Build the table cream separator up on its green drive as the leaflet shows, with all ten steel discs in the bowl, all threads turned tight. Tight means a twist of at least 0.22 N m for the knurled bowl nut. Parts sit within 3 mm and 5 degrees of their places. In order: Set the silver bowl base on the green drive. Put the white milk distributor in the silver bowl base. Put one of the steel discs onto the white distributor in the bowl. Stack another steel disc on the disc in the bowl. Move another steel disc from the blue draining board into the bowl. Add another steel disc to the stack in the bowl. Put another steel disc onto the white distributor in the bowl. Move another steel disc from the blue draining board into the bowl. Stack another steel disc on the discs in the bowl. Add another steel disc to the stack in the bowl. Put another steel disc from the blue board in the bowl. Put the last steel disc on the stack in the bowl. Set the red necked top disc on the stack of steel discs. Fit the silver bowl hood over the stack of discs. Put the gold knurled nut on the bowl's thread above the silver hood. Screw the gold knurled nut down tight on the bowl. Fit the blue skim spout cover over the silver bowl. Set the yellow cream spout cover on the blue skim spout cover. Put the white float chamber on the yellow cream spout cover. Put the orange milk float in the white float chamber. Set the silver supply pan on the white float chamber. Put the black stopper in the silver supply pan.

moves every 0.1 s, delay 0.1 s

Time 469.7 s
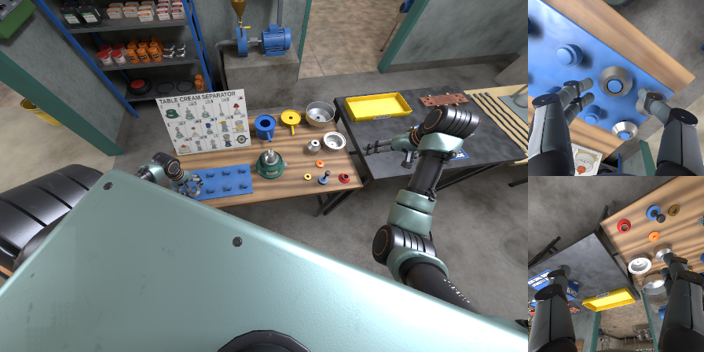C563 R608630337508596526404500529126t500425646i512574647m488574647e577609256 L410690332501600501421502439062t500540646i512461647m488461647e381596265

hold
L501505499
L501511499
L501515499
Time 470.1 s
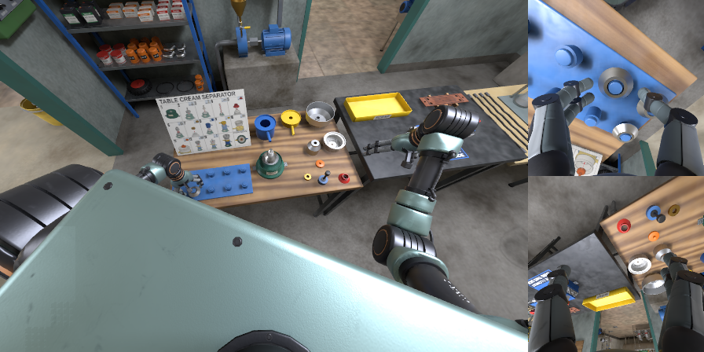C563 R608630337508596526404500529126t500425646i512574647m488574647e577609256 L410693332501600501421502439062t500540646i512461647m488461647e383599265

L501515500t500496500i500504500m500504500
L501510499t500495500i500505500m500505500
L500505499t500495500i500505500m500505500
Lt500495500i500505500m500505500
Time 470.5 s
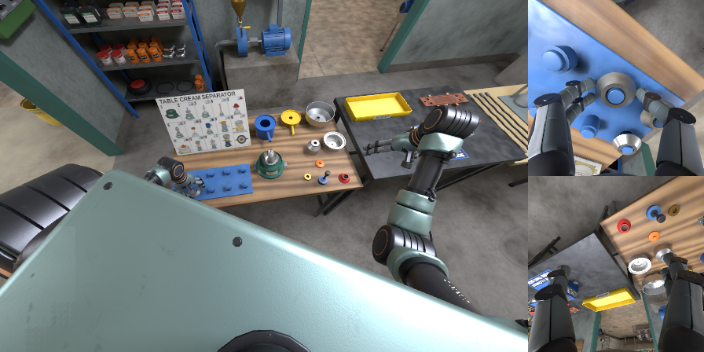C563 R608630337508596526404500529126t500425646i512574647m488574647e577609256 L410697332501600501421502439056t500537646i512464647m488464647e387602264

Lt500498500i500501500m500501500
Lt500495499i500503500m500504500
L500498499t500491498i500506499m500507499
L500491499t500489498i500507499m500508499
L501484499t500489498i500508499m500509499
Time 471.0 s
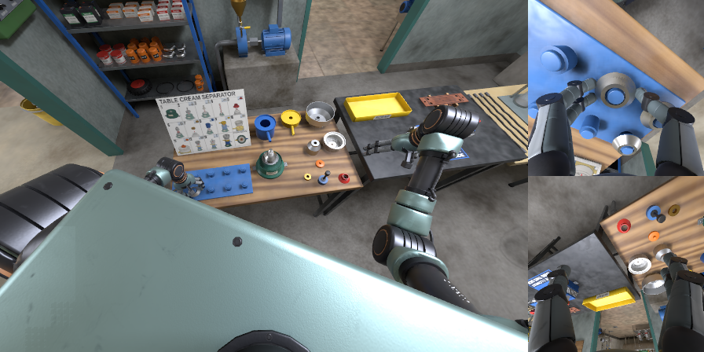C563 R608630337508596526404500529126t500425646i512574647m488574647e577609256 L410697332501600501421502439053t500535645i512465647m488465647e387602264

L505480500m500510498
L510479503
L523476508
L536473513
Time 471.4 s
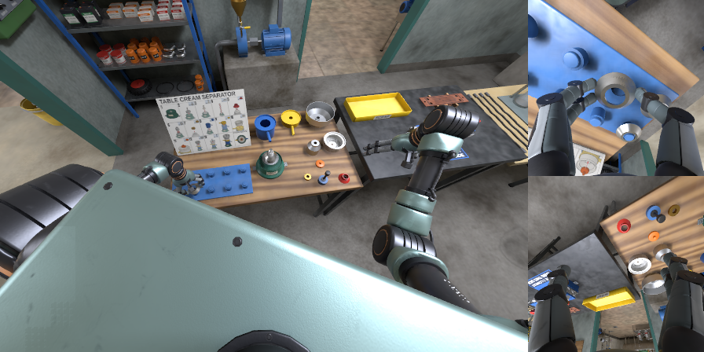C563 R608630337508596526404500529126t500425646i512574647m488574647e577609256 L413689333501600501421502439052t500535645i512466647m488465647e383598265

L544473515
L546474516
L548474517
L547476517
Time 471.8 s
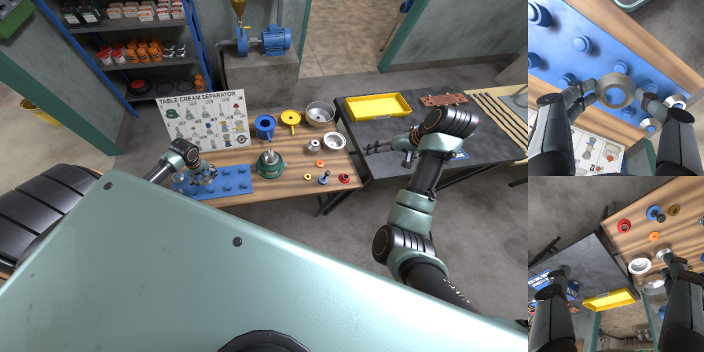C563 R608630337508596526404500529126t500425646i512574647m488574647e577609256 L431678340501600501421502439052t500535645i512466647m488465647e392607268

L549477518
L548479518
L548481519
L549482520
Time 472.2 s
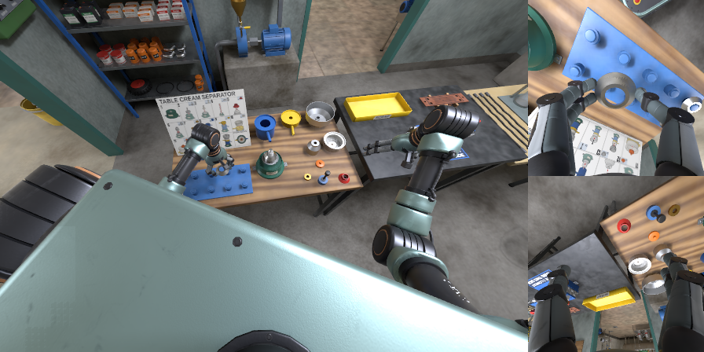C563 R608630337508596526404500529126t500425646i512574647m488574647e577609256 L452669348501600501421502439052t500535645i512466647m488465647e414618274

L550483520
L550483520
L548485520
L548487521
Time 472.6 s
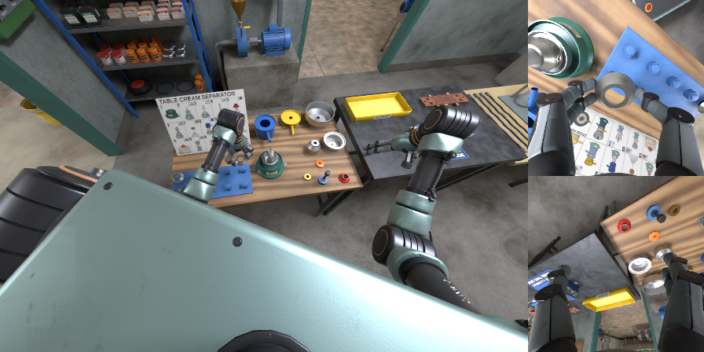C563 R608630337508596526404500529126t500425646i512574647m488574647e576609256 L473662357501600501421502439052t500535645i512466647m488465647e440621283

L548489521
L549490521
L547495520
L542501518
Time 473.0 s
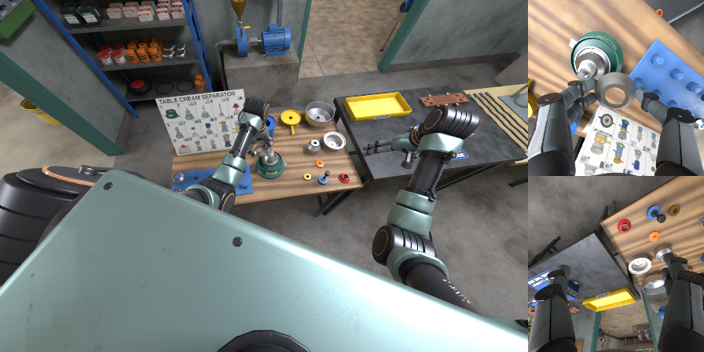C563 R608630337508596526404500529126t500425646i512574647m488574647e576609256 L494658366501600501421501439052t500535645i512466647m488465647e460615292

L527509512
L513514506
L504515501
L500512499
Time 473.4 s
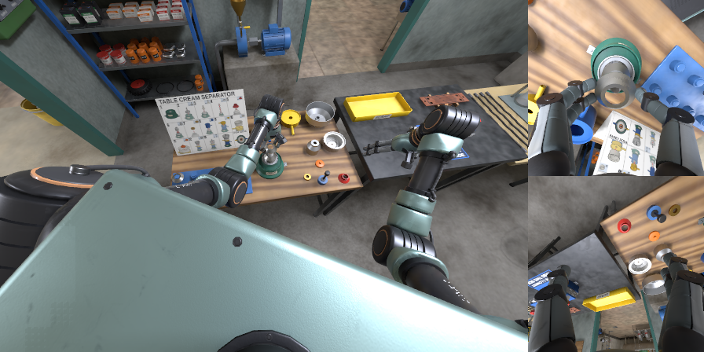C563 R608630337508596526404500529126t500425646i512574647m488574647e576609255 L505663370501600501421501439052t500535645i512466647m488465647e469609298

L499507499
hold
hold
hold
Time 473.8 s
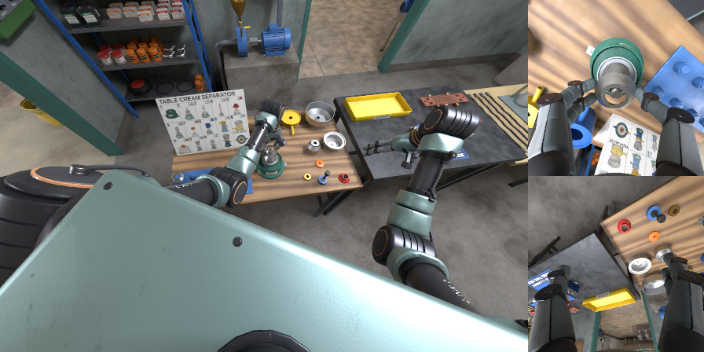C563 R608630337508596526404500529126t500425646i512574647m488574647e576609255 L505665370501600501421502439052t500535645i512466647m488465647e469609298

hold
hold
L498499499
L497499499
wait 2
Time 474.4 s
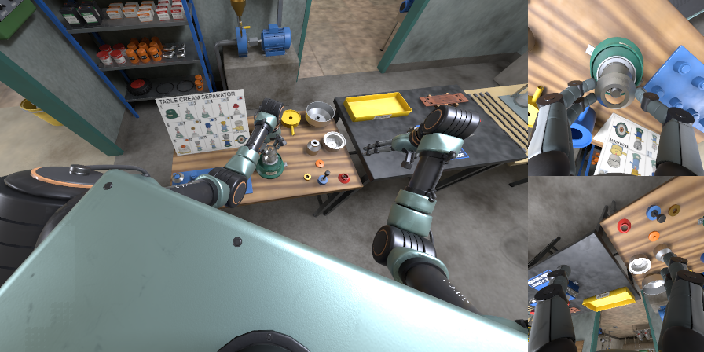C563 R608630337508596526404500529126t500425646i512574647m488574647e576609255 L504665370501600501421502439052t500535645i512466647m488465647e469609298

hold
L500504499
L500510498
L500515498500499499500
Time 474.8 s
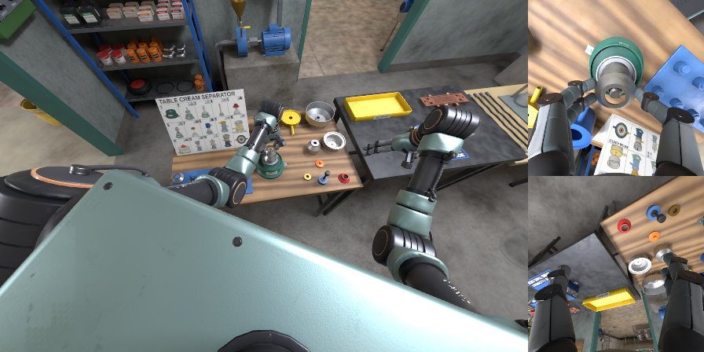C563 R608630337508596526404500529126t500425646i512574647m488574647e576609255 L505668370501600501421502439052t500535645i512466647m488465647e469609298

L500518499
L500517499
L500514499t500492499i500506499m500507499
L499509499t500497500i500502500m500502500
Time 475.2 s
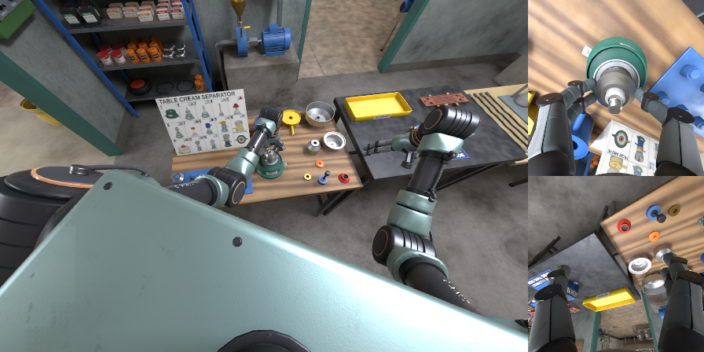C563 R608630337508596526404500529126t500425646i512574647m488574647e576609255 L505675370502600501421502438052t500535645i512466647m488465647e468609298

L499504499t500501500i500499500m500499500
L500501499t500502500i500498500m500498500
Lt500503500i500497500m500497500
Lt500503500i500496500m500496500
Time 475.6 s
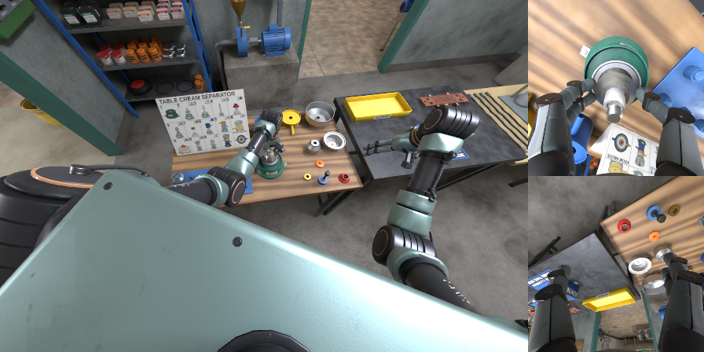C563 R608630337508596526404500529126t500425646i512574647m488574647e576609255 L505677370502600501421502438056t500537646i512464647m488463647e468609298

Lt500503500m500497500
L499497499m500499500
L499490499
L498480499
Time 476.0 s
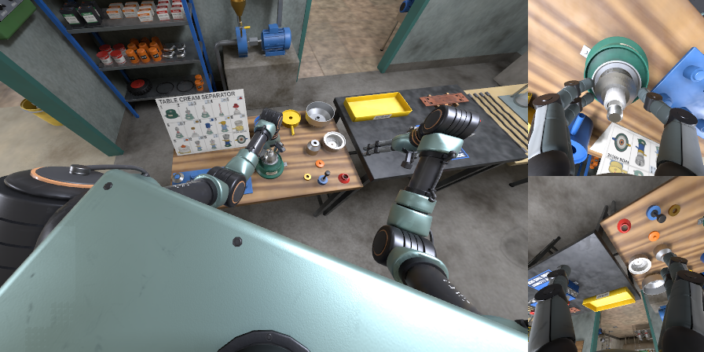C563 R608630337508596526404500529126t500425646i512574647m488574647e576609255 L505676370502600501421502438062t500540646i512461647m488461647e468609298

L496466498
L491455497
L483458497
L474468496
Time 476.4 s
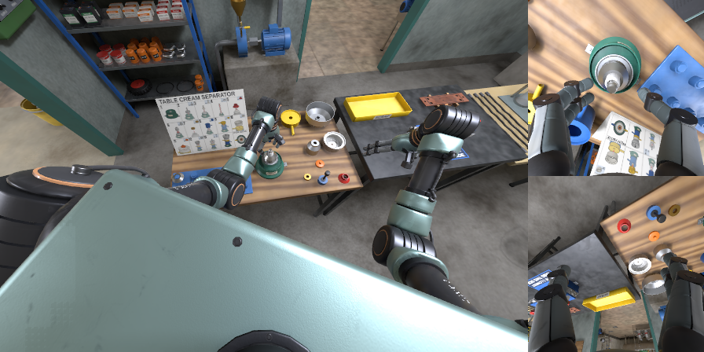C563 R608630337508596526404500529126t500425646i512574647m488574647e576609255 L502661370502600501421503438062t500540646i512461647m488461647e468610297

L464481494
L455492493
L450504493
L449512492499500501500
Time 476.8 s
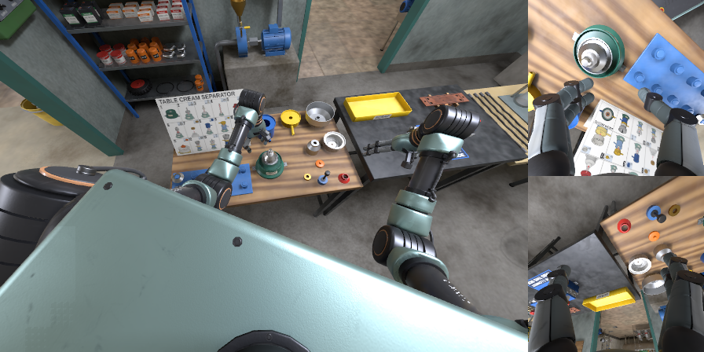C563 R608630337508596526404500529126t500425646i512574647m488574647e576609255 L486654368502600501421503438062t500540646i512461647m488461647e458614295

L447515491
L447515491
L448515491
L448515491
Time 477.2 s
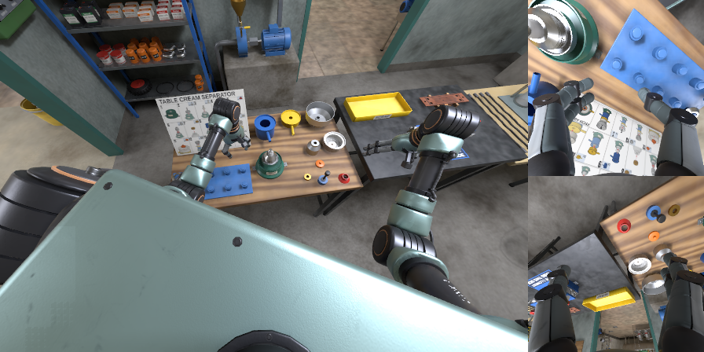C563 R608630337508596526404500529126t500425646i512574647m488574647e576609255 L462662364501600501421501438062t500540646i512461647m488461647e432617291

L447515490
L448514490
L448514490
L448514490
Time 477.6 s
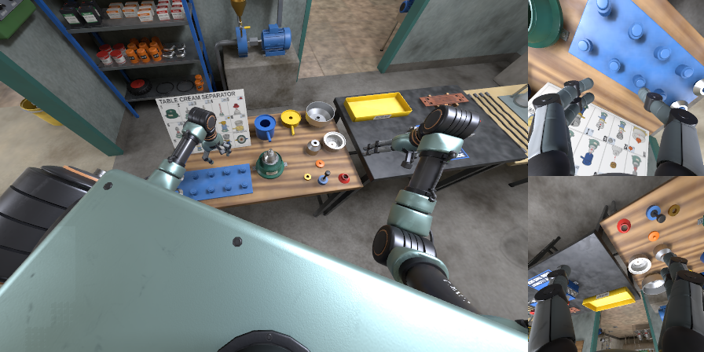C563 R608630337508596526404500529126t500425646i512574647m488574647e577609256 L439669361501600500421501438062t500540646i512461647m488461647e410613286

L448514489
L447514489
L449513489
L449514489
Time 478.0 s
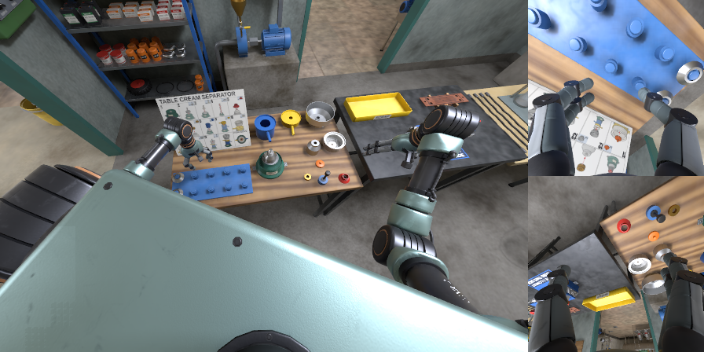C563 R608630337508596526404500529126t500425646i512574647m488574647e577609256 L420674358501600500421501438062t500540646i512461647m488461647e395605283

L448515489
L449515490
L451515490
L455516490
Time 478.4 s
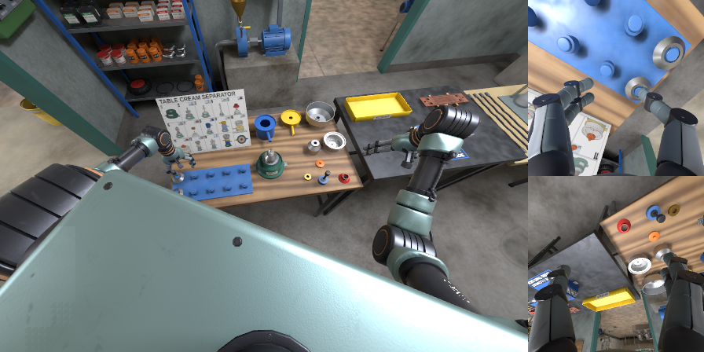C563 R608630337508596526404500529126t500425646i512574647m488574647e577609256 L398681354502600500421501438062t500540646i512461647m488461647e384595280

L468515492
L481513495
L494511498
L499511498
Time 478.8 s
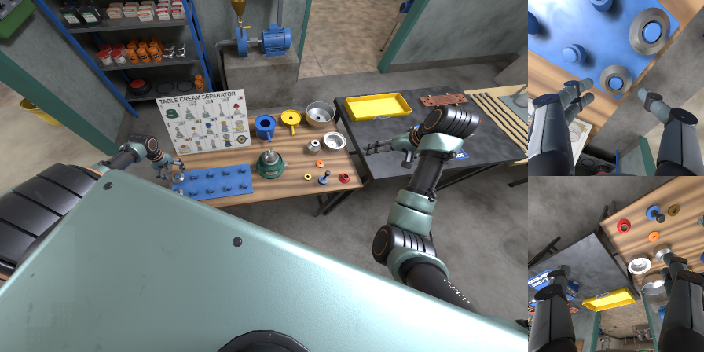C563 R609630337508596526404500529126t500425646i512574647m488574647e577609256 L386688352502600500421502438062t500540646i512461647m488461647e382593280

L501506499
L501501499
hold
hold
hold
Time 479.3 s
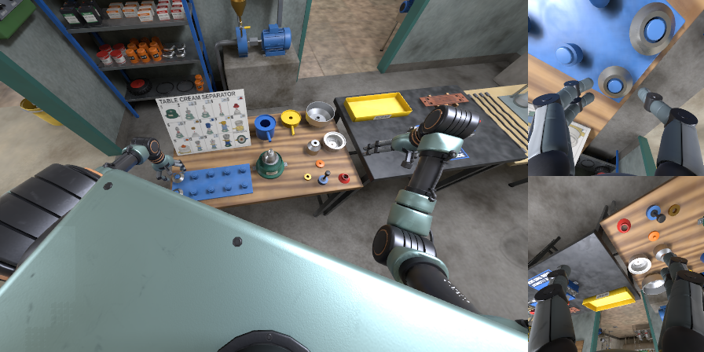C563 R608630337508596526404500529126t500425646i512574647m488574647e577609256 L386690352501600500421501438062t500540646i512461647m488461647e384596280

hold
L502498499
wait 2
L501499498
hold
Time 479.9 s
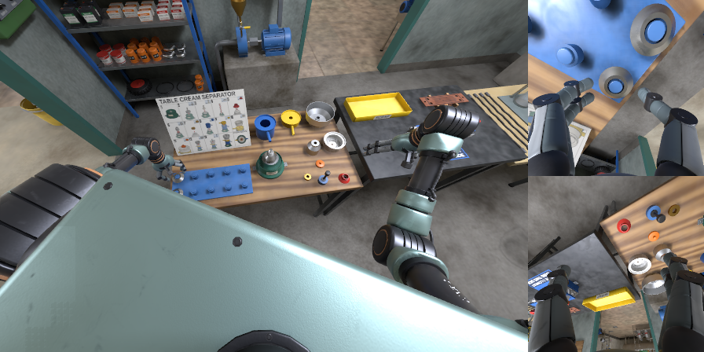C563 R608630337508596526404500529126t500425646i512574647m488574647e577609256 L386690352501600500421501438062t500540646i512461647m488461647e384596280

L501500499
L500504499
L500510499501500500500
L500514499
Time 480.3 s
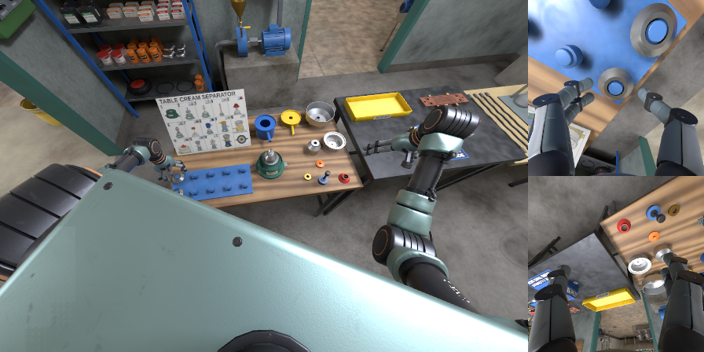C563 R608630337508596526404500529126t500425646i512574647m488574647e577609256 L386692351502600500421501438062t500540646i512461647m488461647e385596280

L501515499t500496500i500504500m500504500
L501510498t500495500i500505500m500505500
L501505498t500495500i500505500m500505500
Lt500495500i500505500m500505500
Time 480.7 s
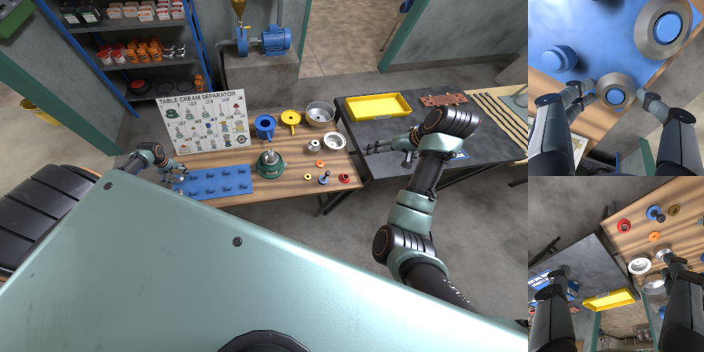C563 R608630337508596526404500529126t500425646i512574647m488574647e577609256 L386698351502600501421502438056t500537646i512464647m488464647e389600281

Lt500498500i500501500m500502500
Lt500494499i500504499m500504499
L500498499t500490498i500506499m500507499
L500490500t500489498i500507499m500508499
L501482500t500489498i500508499m500509499
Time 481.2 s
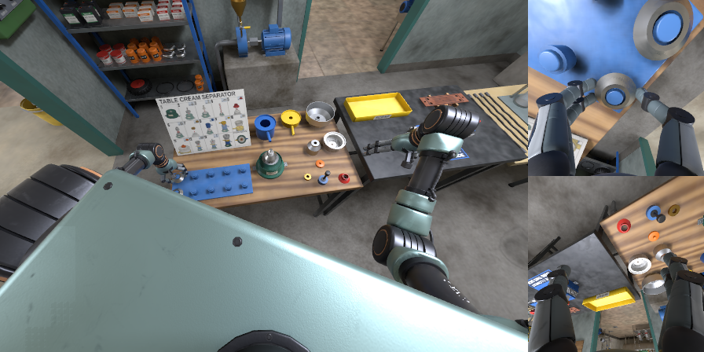C563 R608630337508596526404500529126t500425646i512574647m488574647e577609256 L386698351502600501421502438053t500535646i512466647m488465647e389600281

L505479499
L513480500500501500500
L527478504
L541475507
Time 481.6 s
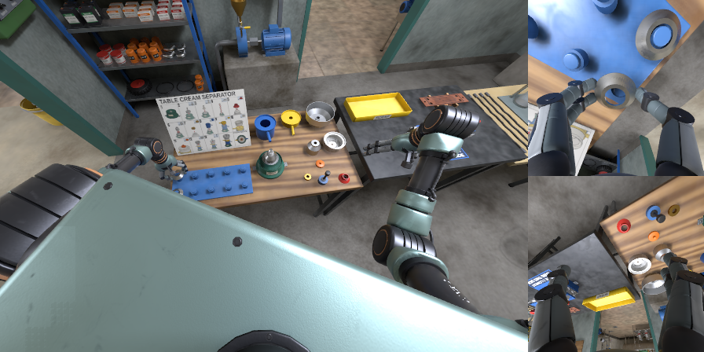C563 R608630337508596526404500529126t500425646i512574647m488574647e577609256 L390689352501600501421502439052t500535646i512466647m488465647e385596280

L549475508
L553476508
L553477508
L552478508
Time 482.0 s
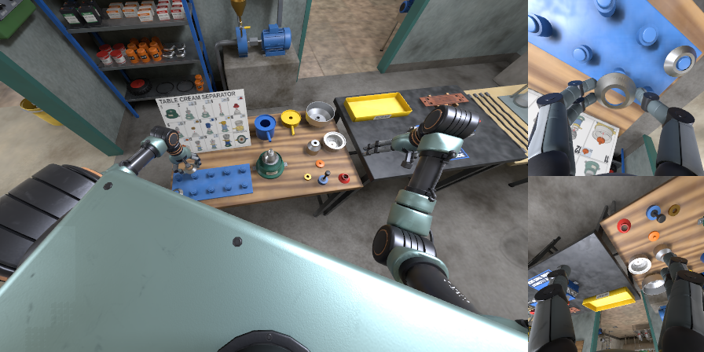C563 R608630337508596526404500529126t500425646i512574647m488574647e577609256 L411679355501600501421502439052t500535646i512466647m488465647e388599280

L553479508
L554480509
L554482508
L555482508
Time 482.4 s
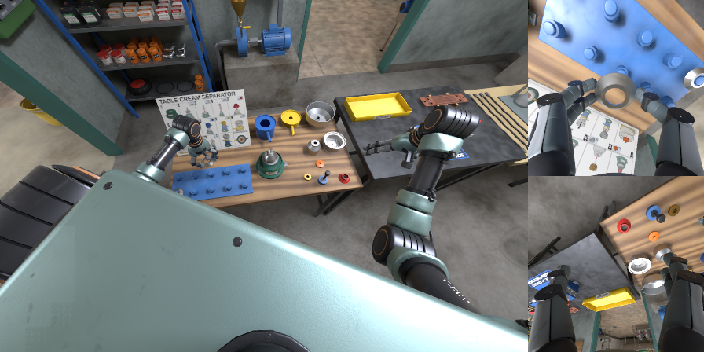C563 R608630337508596526404500529126t500425646i512574647m488574647e577609256 L436670360501600501421502439052t500535646i512466647m488465647e406611285

L555483508
L554484508
L556485508
L556486508
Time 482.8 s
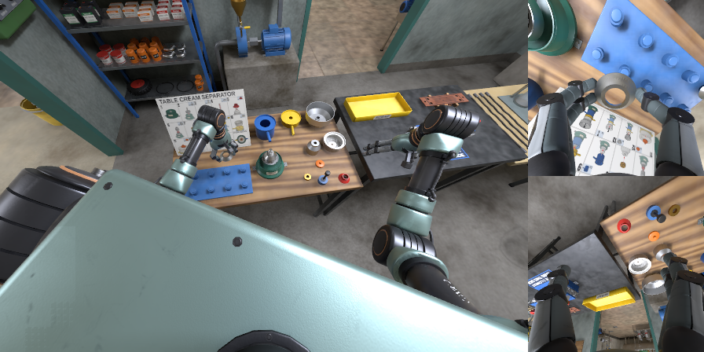C563 R608630337508596526404500529126t500425646i512574647m488574647e576609256 L459664363501600501421502439052t500535646i512466647m488465647e429618289

L556487508
L555488508
L556489508
L554492508
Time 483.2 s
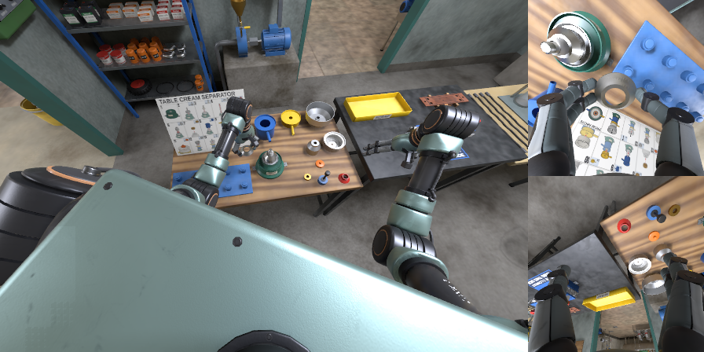C563 R608630337508596526404500529126t500425646i512574647m488574647e576609255 L480659366501600501421501439052t500535646i512466647m488465647e448617293

L554496508
L548502507
L533509504
L518514502
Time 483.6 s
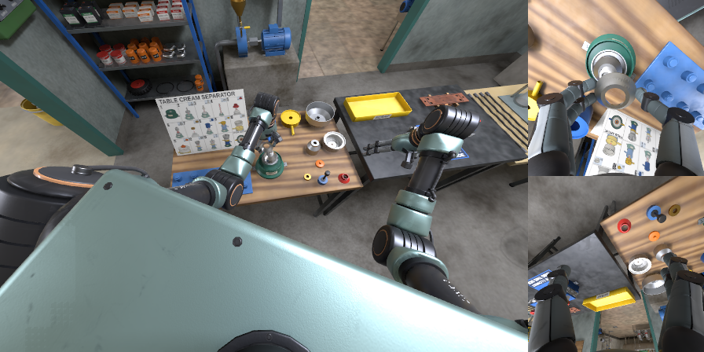C563 R608630337508596526404500529126t500425646i512574647m488574647e576609255 L502659370501600501421501439052t500535646i512466647m488465647e466611297

L506515500
L500513499
L498507499
hold
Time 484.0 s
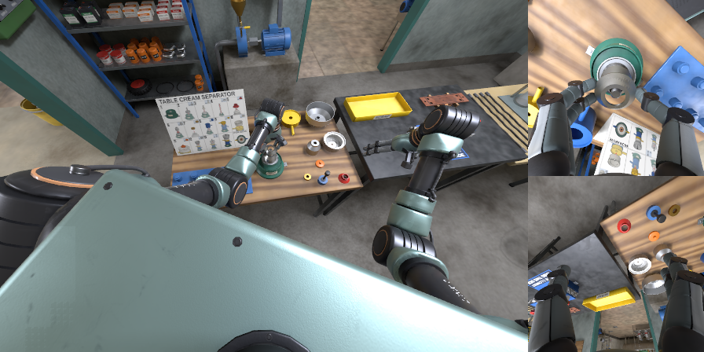C563 R608630337508596526404500529126t500425646i512574647m488574647e576609255 L505665370501600501421502439052t500535646i512466647m488465647e469609297

hold
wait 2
L498499499
hold
L498499499
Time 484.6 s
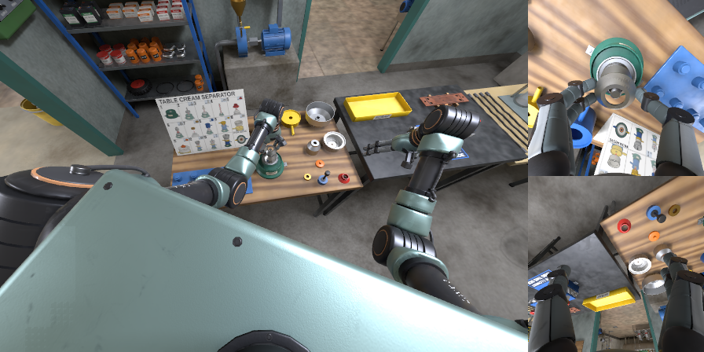C563 R608630337508596526404500529126t500425646i512574647m488574647e576609255 L505665370501600501421502439052t500535646i512466647m488465647e469609298

hold
hold
hold
L500504499
L500509499
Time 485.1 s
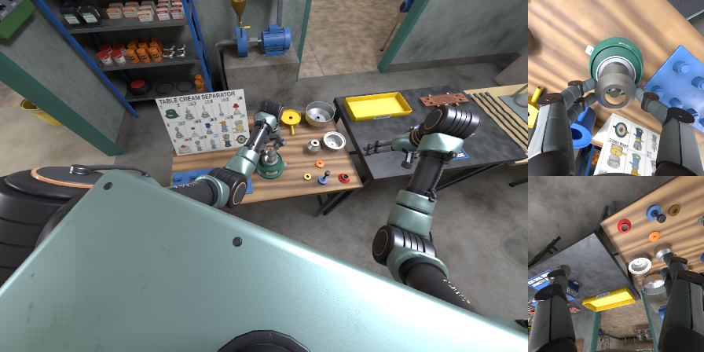C563 R608630337508596526404500529126t500425646i512574647m488574647e576609255 L504666370501600501421502439052t500535646i512466647m488465647e469609297

L500514499
L500516499
L500516499
L499514499t500492499i500506499m500507499
